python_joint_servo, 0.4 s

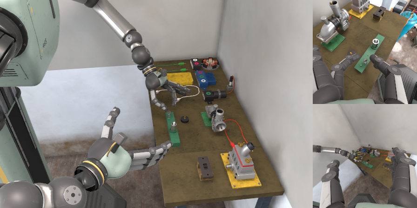R joints -39 40 48 131 -57 34 158, 384 -281 1081, 54 83 -14, 76 -55 -35, 126, tips 0 -75 145, 23 74 147, 0 74 147, -23 74 147. L joints 26 63 -66 111 -15 -10 138, 485 155 799, 47 -61 -64, -81 -58 -4, 23, tips 0 21 145, 23 -102 129, 0 -20 147, -23 -102 129. Torso joints 761. Camera 419 -775 1575, 1 77 -64, 100 -2 -1
right.servo_j([-0.678, 0.702, 0.837, 2.279, -1.001, 0.591, 2.752])
right.gripper.move(0.126)
right.move_thumb(0.000, -0.075, 0.145)
right.move_index(0.023, 0.074, 0.147)
right.move_middle(0.000, 0.074, 0.147)
right.move_ring(-0.023, 0.074, 0.147)
left.servo_j([0.445, 1.095, -1.155, 1.936, -0.262, -0.171, 2.401])
left.gripper.move(0.023)
left.move_thumb(0.000, 0.021, 0.145)
left.move_index(0.023, -0.102, 0.129)
left.move_middle(0.000, -0.020, 0.147)
left.move_ring(-0.023, -0.102, 0.129)
torso.move(0.761)

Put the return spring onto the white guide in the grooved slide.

left.servo_j([0.433, 1.081, -1.159, 1.913, -0.247, -0.163, 2.382])
left.move_index(0.023, -0.103, 0.129)
left.move_ring(-0.023, -0.103, 0.129)
